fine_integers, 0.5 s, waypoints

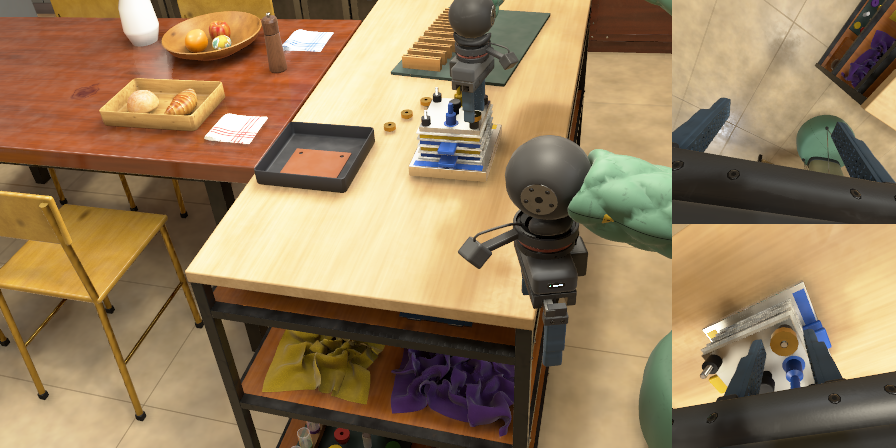R 667 -161 149, 0 -1 -100, 51 86 -1, 42. L 692 559 261, 0 0 -100, 0 -100 0, 110. Base. Camera 859 1207 927, 8 -80 -60, -99 0 -13
66712,-16076,14919,-8383,-30247,105,4194,69232,55923,26120,31409,12,-18,11000,0,0,0

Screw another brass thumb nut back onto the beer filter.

68701,-21081,18919,-8377,-30250,99,4194,69198,55859,26122,31417,12,-3,11000,14,-15,-6
